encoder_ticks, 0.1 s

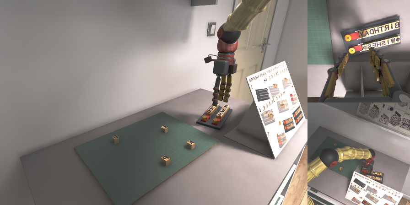R joints 38 34 24 73 -1 49 149, 567 -422 124, 0 -1 -100, -11 -99 1, 61. Torso joints 246. Base. Camera 307 345 445, 59 -70 -40, -77 -64 -1
2482,2436,2322,2876,2041,2601,3740,61,246,0,0,2048

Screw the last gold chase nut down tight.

2501,2458,2285,2825,2042,2667,3719,96,246,0,0,2048
